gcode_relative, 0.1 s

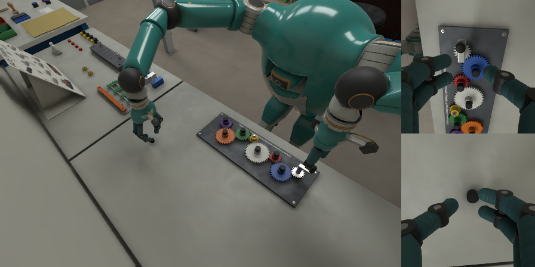R 643 -190 48, 6 1 -100, 99 11 6, 23, tips 0 -20 146, 12 20 147, -12 19 147. L 383 267 146, -1 0 -100, 99 11 -1, 35, tips 0 26 145, 12 -27 146, -12 -25 146. Base. Camera 747 326 639, -32 -52 -79, -77 62 -10

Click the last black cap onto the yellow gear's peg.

T1 G91 G1 X1.7 Y-0.8 Z-3.0 A0.0 B0.0 C0.0 S22.5
T2 G91 G1 X0.0 Y0.0 Z0.0 A0.0 B0.0 C0.0 S35.8
